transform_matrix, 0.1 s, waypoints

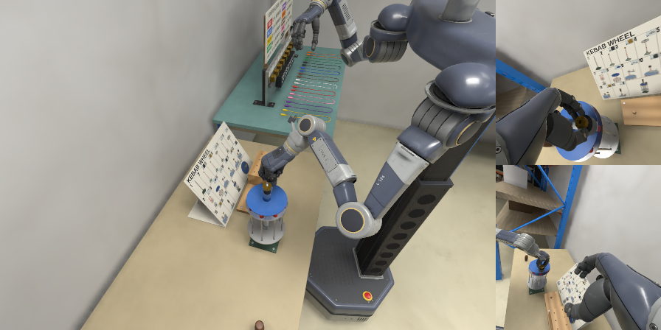R 332 -292 1371, 0 42 -91, 79 55 26, 56, tips 15 11 124, 24 82 125, 7 82 126, -10 40 66, -21 39 60. L 450 63 1053, 0 0 -100, -97 -24 0, 21, tips 15 -28 124, 24 -65 125, 6 -64 125, -10 -40 66, -21 -39 59. Base. Camera 474 711 1753, 7 -71 -71, -100 -6 -4
right matrix: -0.608 0.794 0.004 0.332 0.722 0.551 0.418 -0.292 0.330 0.257 -0.908 1.371; gripper: 0.056; thumb: 0.015 0.011 0.124; index: 0.024 0.082 0.125; middle: 0.007 0.082 0.126; ring: -0.010 0.040 0.066; little: -0.021 0.039 0.060
left matrix: 0.244 -0.970 0.001 0.450 -0.970 -0.244 -0.004 0.063 0.004 0.000 -1.000 1.053; gripper: 0.021; thumb: 0.015 -0.028 0.124; index: 0.024 -0.065 0.125; middle: 0.006 -0.064 0.125; ring: -0.010 -0.040 0.066; little: -0.021 -0.039 0.059
base: 0.000 0.000 0.000

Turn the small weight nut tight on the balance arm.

right matrix: -0.606 0.795 0.003 0.332 0.724 0.550 0.417 -0.292 0.330 0.255 -0.909 1.371; gripper: 0.057; middle: 0.007 0.083 0.126
left matrix: 0.236 -0.972 -0.001 0.450 -0.972 -0.236 -0.005 0.063 0.004 0.002 -1.000 1.053; gripper: 0.004; thumb: 0.016 -0.042 0.120; index: 0.023 -0.057 0.123; middle: 0.006 -0.057 0.122; ring: -0.010 -0.041 0.066; little: -0.021 -0.039 0.058
